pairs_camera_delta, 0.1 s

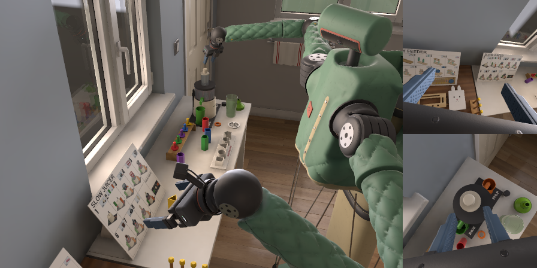R 44 -433 2197, -25 52 81, 84 -29 45, 44. L -76 152 812, -68 21 70, 51 -55 67, 110. Base. Camera 1230, 1 -84 -55

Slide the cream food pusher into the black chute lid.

R: position x=+25 y=+10 z=-41 rotation rx=-0.1 ry=+0.0 rz=-0.1 | L: position x=+0 y=+0 z=+0 rotation rx=+0.1 ry=+0.0 rz=+0.0 | base forward=+0 left=+0 turn_left=+0.0
